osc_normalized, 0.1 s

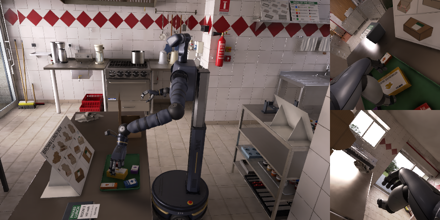R 366 -303 1002, 66 11 -74, 73 12 67, 35, tips 15 22 124, 21 73 125, 4 72 125, -13 73 122, -28 75 109. L 413 662 931, 0 0 -100, -19 -98 0, 71, tips 15 -4 125, 24 -90 126, 6 -90 125, -10 -40 66, -21 -40 59. Base. Camera 127 1734 1740, 2 -92 -38, -100 -4 3

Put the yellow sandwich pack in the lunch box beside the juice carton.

[0.000, 0.000, 0.000, 0.000, 0.000, 0.000, 0.26, 0.000, 0.000, 0.000, 0.000, 0.000, 0.000, 0.000, 0.000, 0.000, 0.000, 0.000, 0.000, 0.000, 0.000, 0.000, 0.002, -0.001, -0.031, 0.000, 0.000, 0.000, -0.49, 0.000, 0.000, 0.000, 0.000, 0.000, 0.000, 0.000, 0.000, 0.000, 0.000, 0.000, 0.000, 0.000, 0.000, 0.000, 0.000, 0.000, 0.000]
